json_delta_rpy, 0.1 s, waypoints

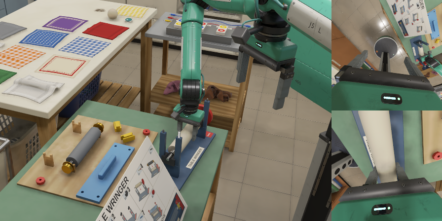R 264 -422 89, -2 -1 -100, 57 -82 0, 50. L 421 56 592, 0 0 -100, 0 -100 0, 110. Base. Camera 952 572 999, -42 -72 -55, -87 48 4

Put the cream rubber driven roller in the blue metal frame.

{"right": {"position": {"x": -0.1, "y": -0.1, "z": -0.2}, "rotation": {"roll": -0.3, "pitch": 0.1, "yaw": 0.0}, "grip": 0.36}, "left": {"position": {"x": -0.2, "y": 0.3, "z": 0.1}, "rotation": {"roll": -0.1, "pitch": -0.1, "yaw": 0.0}}, "base": {"forward": -0.2, "left": -0.2, "turn_left": 0.0}}
